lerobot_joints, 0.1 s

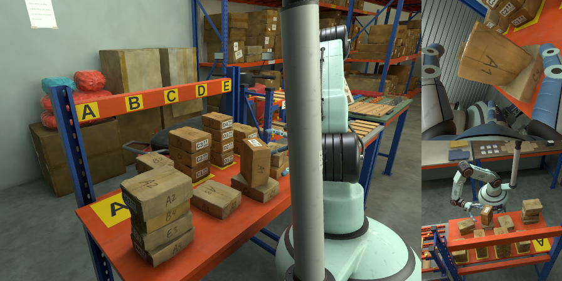R joints 67 39 122 53 93 7, 236 -169 150, 48 85 -24, -11 -21 -97, 142, tips 0 -91 141, 79 45 142, -79 46 141. Torso joints 239. Base. Camera -238 573 545, 68 -63 -37, -68 -73 -2
{"j1.pos": 67.4, "j2.pos": 39.0, "j3.pos": 122.0, "j4.pos": 52.9, "j5.pos": 92.6, "j6.pos": 6.9, "grip.pos": 100, "thumb_x.pos": 0.0, "thumb_y.pos": -91.0, "thumb_z.pos": 141.2, "index_x.pos": 78.8, "index_y.pos": 45.3, "index_z.pos": 141.6, "middle_x.pos": -79.1, "middle_y.pos": 45.6, "middle_z.pos": 141.1, "t1.pos": 239.1, "forward.pos": 0.0, "left.pos": 0.0, "turn_left.pos": 0.0}

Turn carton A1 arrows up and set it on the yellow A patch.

{"j1.pos": 65.7, "j2.pos": 38.9, "j3.pos": 123.2, "j4.pos": 54.4, "j5.pos": 91.5, "j6.pos": 6.3, "grip.pos": 100, "thumb_x.pos": 0.0, "thumb_y.pos": -86.0, "thumb_z.pos": 144.2, "index_x.pos": 72.8, "index_y.pos": 42.3, "index_z.pos": 144.6, "middle_x.pos": -75.1, "middle_y.pos": 43.6, "middle_z.pos": 144.1, "t1.pos": 239.1, "forward.pos": 0.0, "left.pos": -0.1, "turn_left.pos": 0.0}
